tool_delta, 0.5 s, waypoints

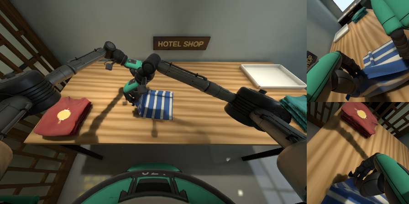R -90 408 313, 11 99 -2, -99 11 13, 0, tips 17 47 120, 21 60 125, 4 59 125, -13 53 122, -27 56 110. L -68 408 471, 23 97 0, -97 23 4, 0, tips 17 -46 121, 21 -61 126, 3 -57 125, -13 -52 122, -28 -54 109. Base. Head 0 48. Camera 1326, 0 80 60, 100 0 0

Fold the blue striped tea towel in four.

R501451499506501501500t502516492i499482493m501491496r500500500l500500500 L506450506501500500500t501480490i499519493m501509496r500499500l500499500 B500500500
